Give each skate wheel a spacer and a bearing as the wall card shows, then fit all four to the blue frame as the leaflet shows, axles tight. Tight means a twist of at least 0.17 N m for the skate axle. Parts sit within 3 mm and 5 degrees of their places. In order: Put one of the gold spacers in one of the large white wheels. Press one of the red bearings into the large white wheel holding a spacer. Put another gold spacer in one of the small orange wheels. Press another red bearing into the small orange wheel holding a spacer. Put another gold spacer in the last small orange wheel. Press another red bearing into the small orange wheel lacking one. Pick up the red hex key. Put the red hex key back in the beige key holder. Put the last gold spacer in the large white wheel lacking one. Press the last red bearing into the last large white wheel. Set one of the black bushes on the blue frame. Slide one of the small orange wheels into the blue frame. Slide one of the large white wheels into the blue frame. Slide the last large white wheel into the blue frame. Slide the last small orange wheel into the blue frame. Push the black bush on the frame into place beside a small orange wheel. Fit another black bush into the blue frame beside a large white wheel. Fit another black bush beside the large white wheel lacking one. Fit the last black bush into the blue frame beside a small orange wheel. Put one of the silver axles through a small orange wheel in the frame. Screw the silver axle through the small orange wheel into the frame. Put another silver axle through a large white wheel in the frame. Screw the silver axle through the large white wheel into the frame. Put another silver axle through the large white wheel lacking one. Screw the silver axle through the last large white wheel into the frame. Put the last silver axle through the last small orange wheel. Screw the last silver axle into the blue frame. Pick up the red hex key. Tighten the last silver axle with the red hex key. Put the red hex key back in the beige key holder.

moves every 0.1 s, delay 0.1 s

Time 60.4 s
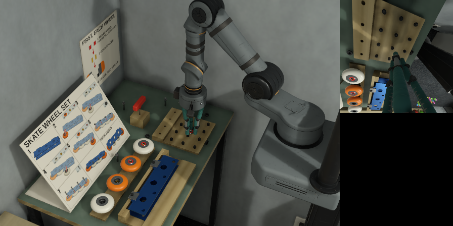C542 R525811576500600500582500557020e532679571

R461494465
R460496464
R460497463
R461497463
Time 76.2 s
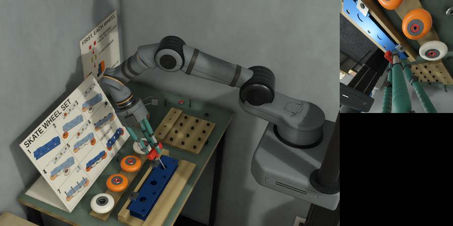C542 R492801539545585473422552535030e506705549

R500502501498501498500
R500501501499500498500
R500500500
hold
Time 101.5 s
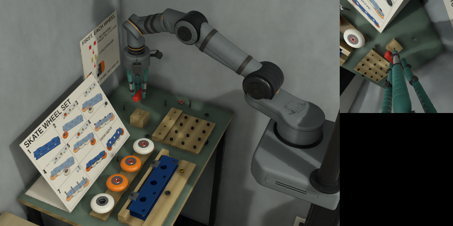C542 R475789607499600499410500543030e523698577

R499503501
R499505501
R499504500
R499502500
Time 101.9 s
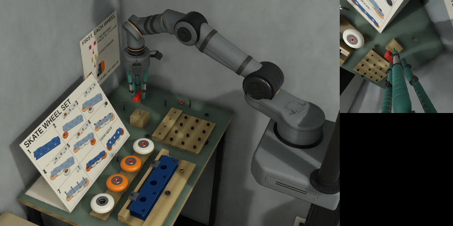C542 R475790607499600500410500543030e523699577

R500501500
R501501500
hold
R500501500
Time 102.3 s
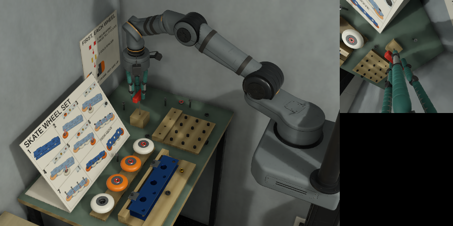C542 R474791607499600500410500543030e523699577

R500502500
R500503500
R500505500
R500506500
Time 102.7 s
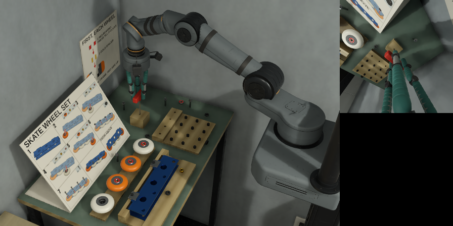C542 R474791607499600500410499543030e523699577

hold
hold
R499504500
R499501500
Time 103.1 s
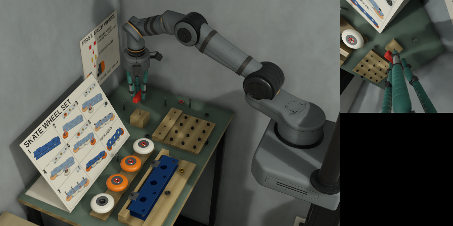C542 R474791607499600500410499543030e523699577

R499497500
R500494500500500500500
hold
hold
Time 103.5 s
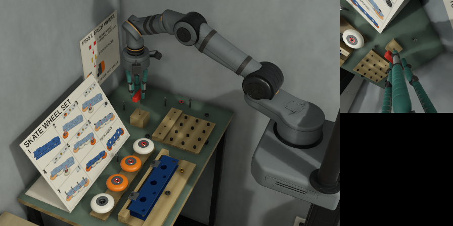C542 R474790607500600500410500543030e523699577

hold
R499500500
hold
R500501500
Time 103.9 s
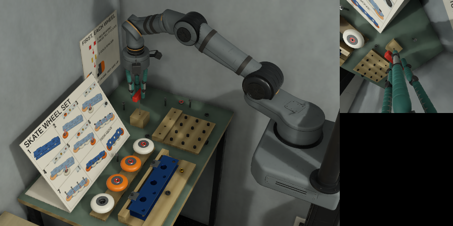C542 R474790607500600500410500543030e523699577

R499503500
R499503500
R500503500
hold
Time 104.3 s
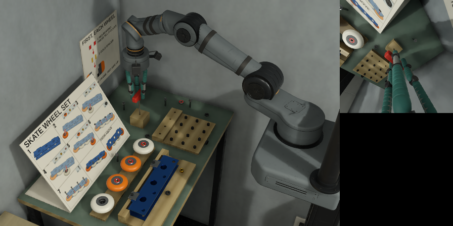C542 R474791607500600500410500543030e522699577

hold
R500500500
R500501500
R500502499
R500503500
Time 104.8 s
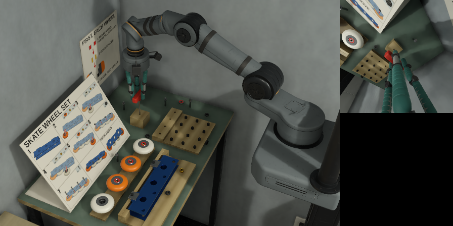C542 R474791607500600500410500543030e522700577

R500503500
R500503500
hold
hold
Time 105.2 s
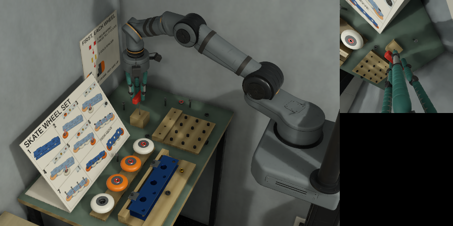C542 R474792607500600500410500543030e522700577

hold
R500506500
R500513500
R500516500
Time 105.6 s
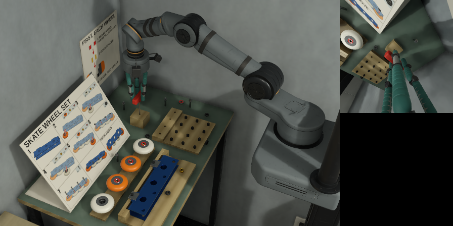C542 R474793606500600500410500543030e522701577

R500514500
R500510500
R500507500
R500504500
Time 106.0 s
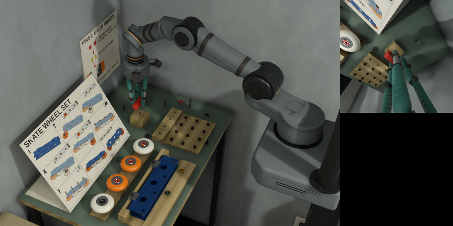C542 R474800606500600500410500543030e521704578

R500502500500500500524
R500501500
hold
hold
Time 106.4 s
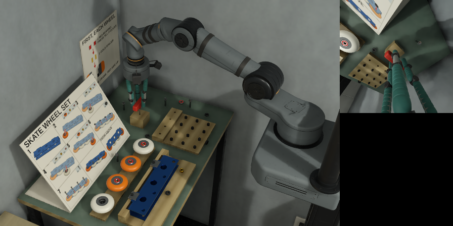C542 R474801606500600500410500543035e521705578

hold
hold
R500498500500500500472
R500490500
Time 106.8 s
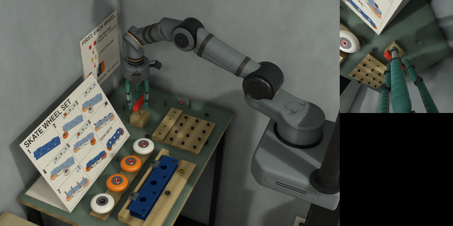C542 R474801606500600500410500543054e521705578

R500479500
R501469499500503500500
R502465497500506500500
R507474489499511500500
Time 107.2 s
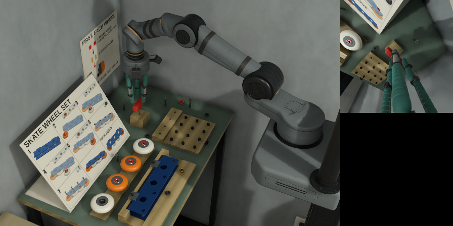C542 R474793606499600500410499544031e522700577

R512486480499516499500
R515497476500519499500
R515503475500519499500
R516506475500518499500
